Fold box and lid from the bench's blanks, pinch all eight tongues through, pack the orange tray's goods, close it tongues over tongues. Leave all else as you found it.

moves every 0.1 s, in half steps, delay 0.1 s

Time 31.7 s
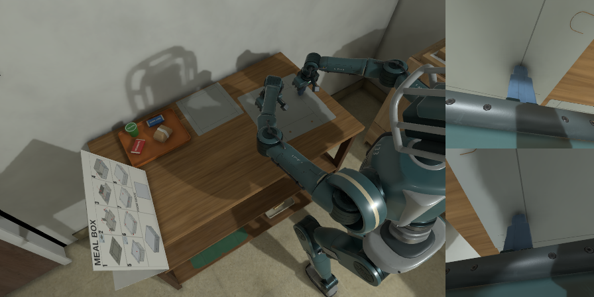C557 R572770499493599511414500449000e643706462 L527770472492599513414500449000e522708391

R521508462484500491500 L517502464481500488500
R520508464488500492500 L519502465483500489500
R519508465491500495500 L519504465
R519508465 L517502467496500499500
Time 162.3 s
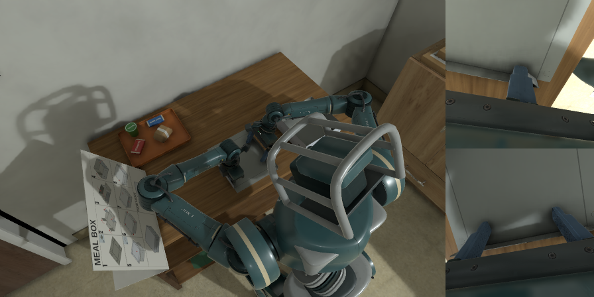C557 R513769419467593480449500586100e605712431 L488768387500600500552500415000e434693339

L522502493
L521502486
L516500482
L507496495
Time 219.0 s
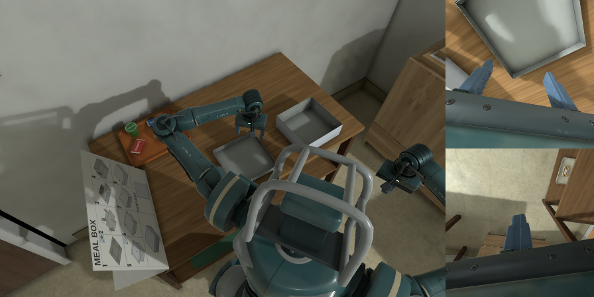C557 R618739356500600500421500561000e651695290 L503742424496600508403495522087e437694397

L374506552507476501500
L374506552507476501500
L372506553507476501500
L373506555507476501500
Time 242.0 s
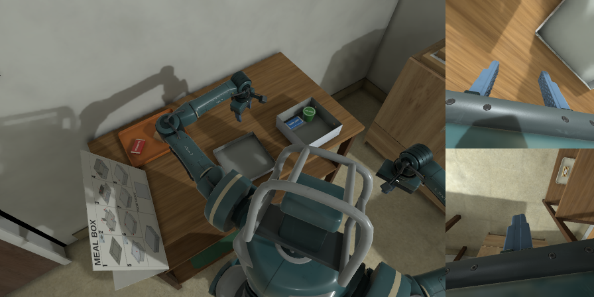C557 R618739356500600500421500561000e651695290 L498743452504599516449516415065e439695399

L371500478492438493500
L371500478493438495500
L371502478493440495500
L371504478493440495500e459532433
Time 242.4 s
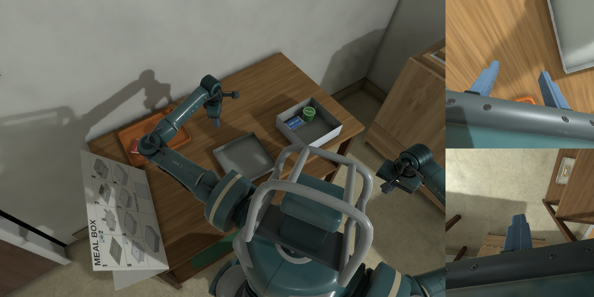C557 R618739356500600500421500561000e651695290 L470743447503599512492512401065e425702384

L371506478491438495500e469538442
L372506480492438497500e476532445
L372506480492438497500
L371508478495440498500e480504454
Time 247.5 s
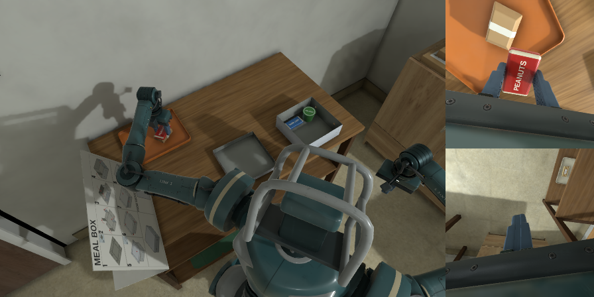C557 R618739356500600500421500561000e651695290 L415743432499600500595501469044e412702359

L631496508499516498500e516500548
L629496509500514500500e521500552
L629496509500514500500
L628496507500516500500
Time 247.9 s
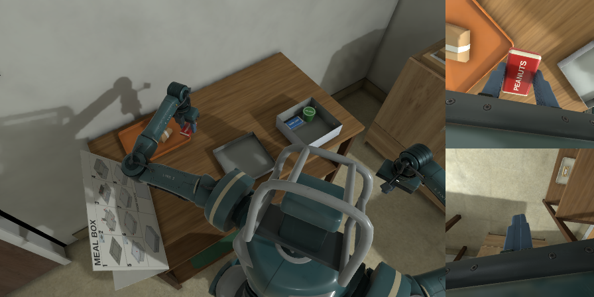C557 R618738356500600500421500561000e651695290 L446743434499600500590501457044e415702368

L626498508499516498500
L627496509499516498500
L629498509500516500500
L628500507500514500500
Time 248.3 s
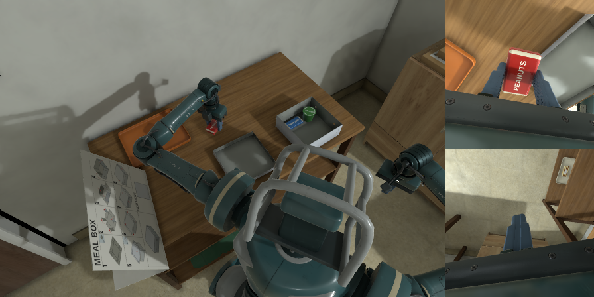C557 R618739356500600500421500561000e651695290 L474742436500600500585500447044e424700383

L626502508500514500500
L625502510500516500500
L627502509502516499500e587488564
L627504509502514499500
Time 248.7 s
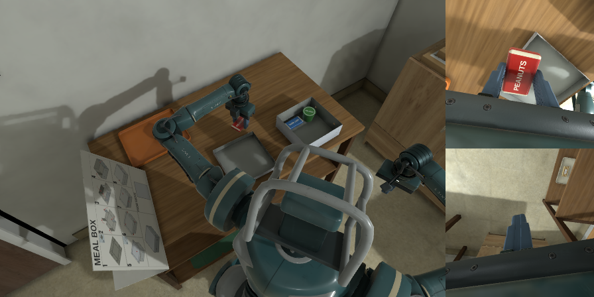C557 R618739356500600500421500561000e651695290 L501743438499600499578500438044e439698399

L627502509502514499500
L626504508500516500500
L627504509502516499500
L629506509502514499500
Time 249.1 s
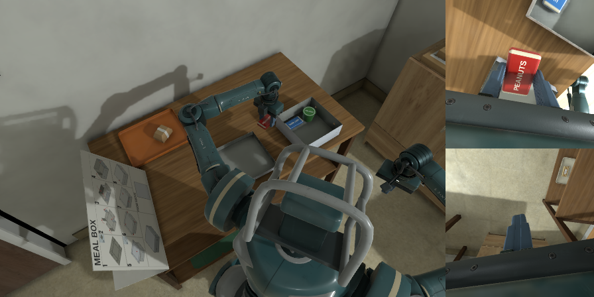C557 R618738356500600500421500561000e651695290 L528744440499600499571500430044e460696411

L629504509502514499500
L627504509502516499500
L627504509502516499500
L627504509501516497500
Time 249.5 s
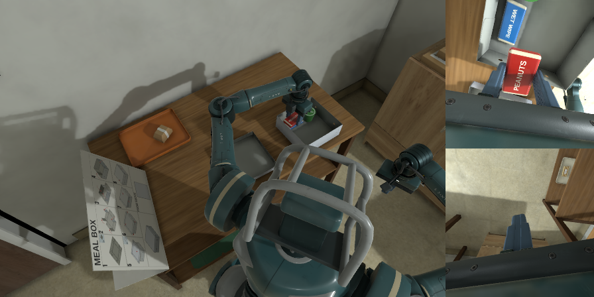C557 R618739356500600500421500561000e651695290 L552745442499600500564500423044e486696416

L621504510501514497500
L614502511502514499500
L580502508
L533500504502504499500
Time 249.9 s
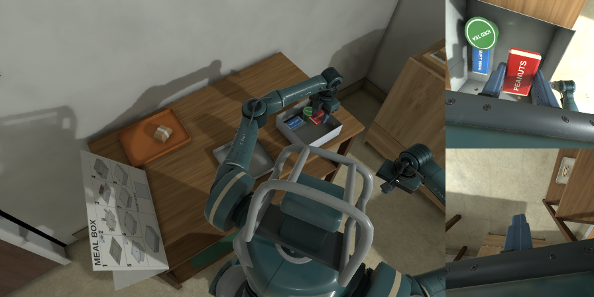C557 R618739356500600500421500561000e651695290 L581746444500600499554499416044e515696410

L503498505
hold
L500500500
L498524501
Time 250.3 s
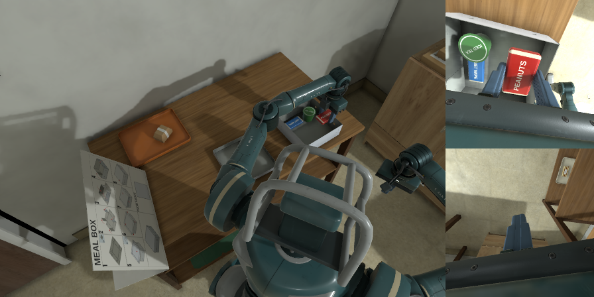C557 R618738357500600500421500561000e651695290 L585746444500600500553500415044e520695408

L496556502
L495578503
L495582504
L497570504
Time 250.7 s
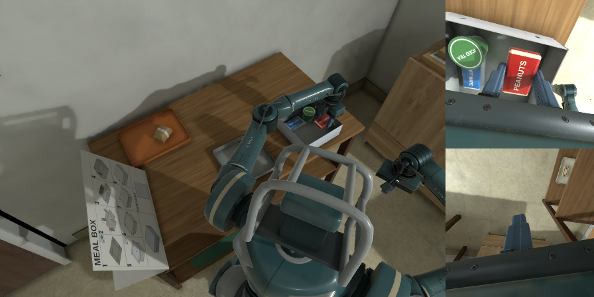C557 R618739356500600500421500561000e651695290 L585756444500600500553500415044e519700409

L500556500
L500536500
L500522500
hold
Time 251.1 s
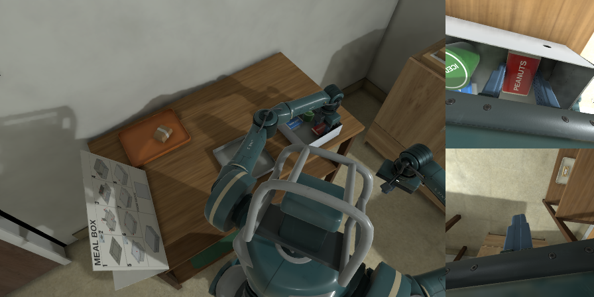C557 R618739356500600500421500561000e651695290 L584768445500600500553500415044e520706408

L500504500500500500510
L500500500500500500508
hold
L500478500
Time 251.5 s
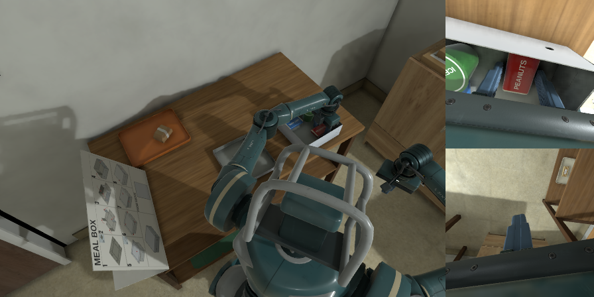C557 R618739356500600500421500561000e651695290 L584769445500600500553500415054e520707408

L500450500
L499430498
L499426498
L500428500
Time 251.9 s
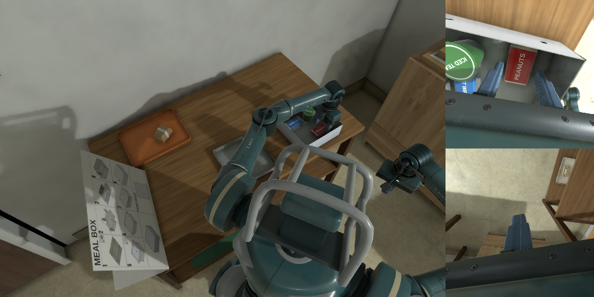C557 R618739356500600500421500561000e651695290 L584761445500600500553500415052e519703409

L500430500
L500450500
L500478500
hold
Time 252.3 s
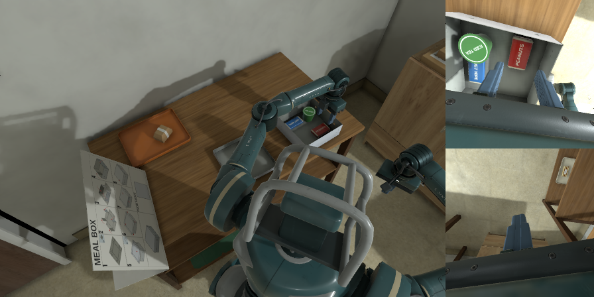C557 R618739356500600500421500561000e651695290 L584747445500600500553500415052e519696409

L500500500
L498500501500500500523
L462498500500496500500
L412498503500492500500e390494535
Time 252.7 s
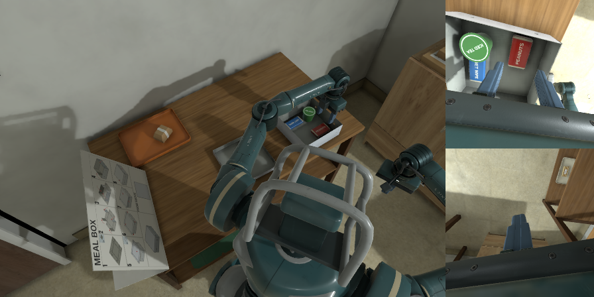C557 R618739356500600500421500561000e651695290 L584746445500600500553500415057e519696409

L377496504500490500500
L368496502500490500500
L369498501498490501500
L369496501498488501500
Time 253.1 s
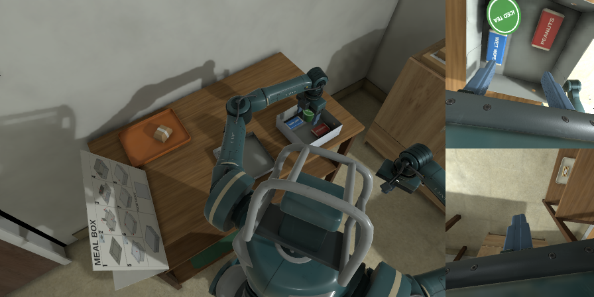C557 R618739356500600500421500561000e651694290 L563745445500600501558500419075e494695415

L371496500498488501500
L371496500498490501500
L372496502498490501500
L372496502498488501500
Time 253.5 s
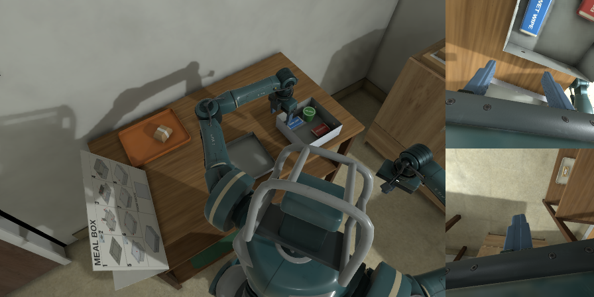C557 R618739356500600500421500561000e651695290 L536744445500600501564500423075e468696413

L372496502498488501500
L372496502498490501500
L372498502500490500500
L372500502500490500500
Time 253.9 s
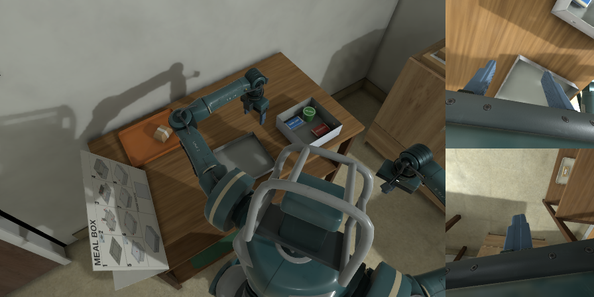C557 R618739356500600500421500561000e651695290 L508743446500600500570500429075e447697404

L374504501498488501500
L375504503498488501500
L375506503500490500500
L373506504500490500500e452510443
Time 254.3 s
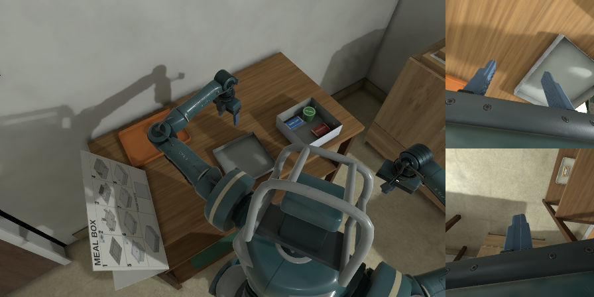C557 R618739356500600500421500561000e651695290 L481743446500600500576500435075e431699392

L373506504500490500500e459510447
Re501502502 L376506505500488500500e466512452
L375506503500488500500
L375508503500490500500
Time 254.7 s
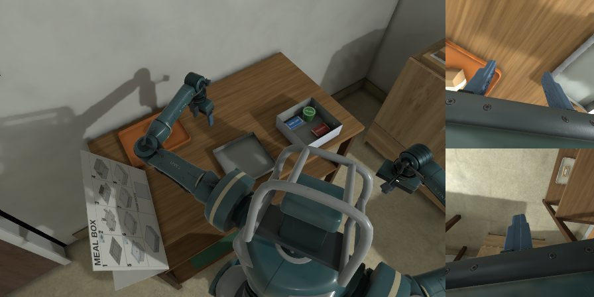C557 R618738356500600500421500561000e651695290 L454745447500600500581500441075e422701380

L373508504501490502500
L373506504501488502500
L375504503500488500500
L376506505500490500500
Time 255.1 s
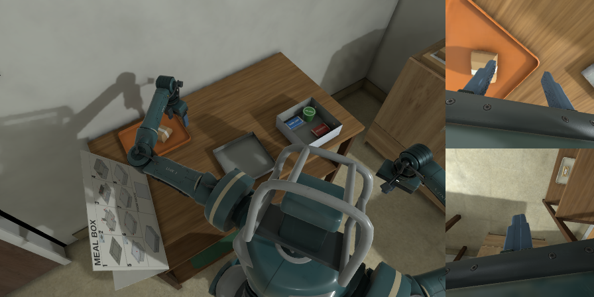C557 R618739356500600500421500561000e651695290 L427746447500600500585500448075e418701374

L411514503501494502500e504506505
L463524502
L496520502
hold
